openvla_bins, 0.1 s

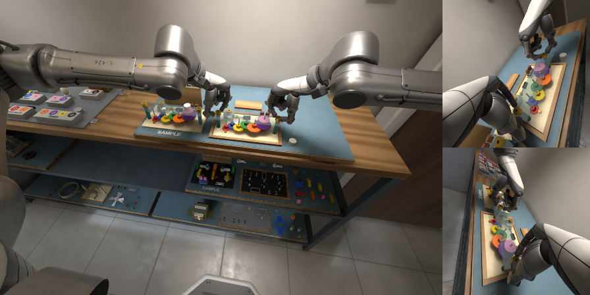R 176 -90 555, 0 68 74, -65 -56 51, 4, tips 17 36 122, 19 66 123, 7 47 79, -11 44 70. L -13 -111 578, -1 69 72, -71 50 -49, 11, tips 16 -31 123, 18 -70 124, 7 -47 80, -11 -43 72. Base. Camera 1296, 0 -68 -73

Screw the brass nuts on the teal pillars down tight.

128 128 128 128 128 127 0 128 128 128 128 128 128 128 128 128 128 128 128 128 128 128 129 103 101 8 128 127 128 128 129 128 128 128 128 128 128 128 128 128 128
